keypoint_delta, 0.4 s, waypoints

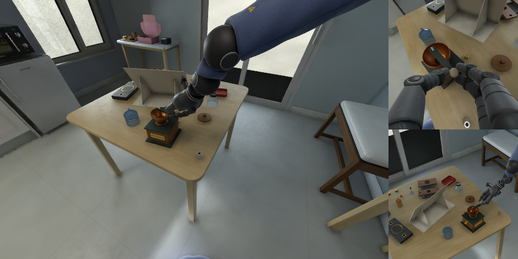R -74 374 522, -40 76 51, 88 16 45, 10, tips 0 -18 177, 15 15 178, -15 14 178. Base. Camera 554, 0 68 74, 100 0 0

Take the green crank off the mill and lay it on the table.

R491489504524512499506506490t500521491i500483493m500486493
